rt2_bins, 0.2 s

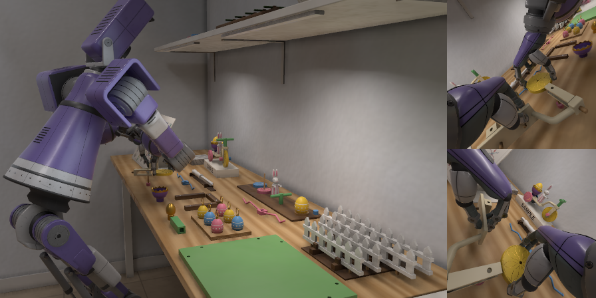R 443 128 69, 0 0 -100, 100 2 0, 77, tips 15 2 124, 24 94 125, 6 95 125, -10 42 56. L 462 240 80, 2 -17 -99, -51 85 -16, 2, tips 16 -39 124, 21 -58 127, 4 -54 125, -12 -52 121. Base. Camera -693 -1309 476, 72 68 -17, 69 -73 0

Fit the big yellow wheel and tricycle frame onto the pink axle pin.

0 125 131 129 127 127 127 89 128 128 128 128 128 128 128 128 128 128 128 128 128 128 128 128 128 128 255 128 128 128 128 128 128 128 128 128 128 128 128 128 128 128
